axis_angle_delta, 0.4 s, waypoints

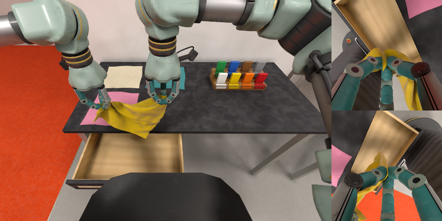R 416 9 1115, 0 0 -100, -100 0 0, 0, tips 0 -8 148, 6 5 149, -5 6 149. L 427 210 1080, 0 0 -100, 100 0 0, 2, tips 0 8 147, 6 -7 148, -9 -5 148. Base. Head 0 49. Camera 105 2 1418, 66 0 -75, 0 -100 0

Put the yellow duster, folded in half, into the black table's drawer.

right position: 0.0 0.0 0.0; rotation: 0.88 -0.23 -0.41 0.1; gripper: 4.2; thumb: 0.0 2.9 -2.0; index: -3.4 -2.0 -3.2; middle: 3.5 -2.2 -3.3
left position: 0.0 0.1 0.0; rotation: 0.57 -0.06 -0.82 0.3; gripper: 0.0; thumb: 0.0 0.6 -0.4; index: 0.3 0.2 -0.6; middle: 0.0 0.0 -0.7
base: 0.0 0.0 0.0
